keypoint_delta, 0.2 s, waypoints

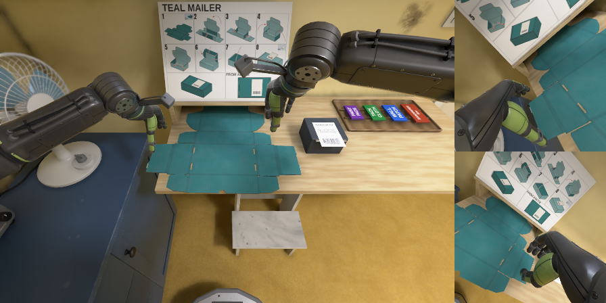R 113 338 398, 0 100 -9, 1 9 100, 39, tips 16 22 124, 21 74 125, 4 77 125, -12 75 122, -28 77 109. L -215 446 452, 0 99 -11, -3 -11 -99, 96, tips 15 12 123, 21 -106 124, 4 -106 125, -13 -107 122, -28 -104 102. Base. Head 0 49. Camera 1410, 0 75 66, 100 0 0

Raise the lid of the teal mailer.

R525542525500500508500500484t501512498i500492499m500494499r500499500l500499500 L503522517500501501500500501t500500500 B500500500
